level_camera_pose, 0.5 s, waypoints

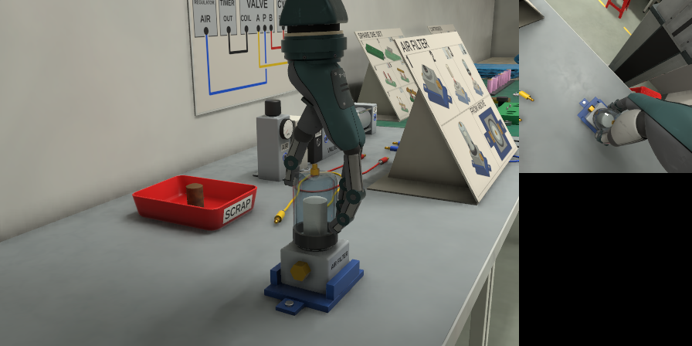R 34 170 578, -51 81 30, 70 59 -41, 56, tips 17 45 124, 22 115 120, 3 118 123. Camera 297, -1 27 96, 100 3 0
R509542394449581530570559459056t500500500i500500500m500500500

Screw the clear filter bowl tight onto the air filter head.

R510543397465580549546560435041t499524488i499491504m502488503
